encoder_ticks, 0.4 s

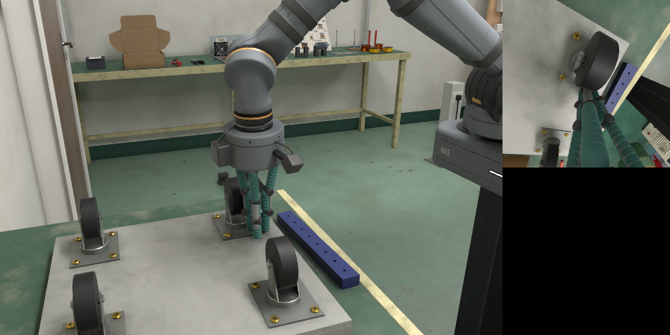R joints -45 62 42 94 -22 53 -3, 545 -32 826, -5 -9 -100, -38 -92 10, 14. Torso joints 695. Base. Camera 754 652 1215, -26 -90 -36, -96 29 -2
1534,2753,2525,3117,1799,2651,2018,14,695,0,0,2048

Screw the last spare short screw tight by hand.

1531,2757,2522,3122,1800,2645,2023,29,695,0,0,2048
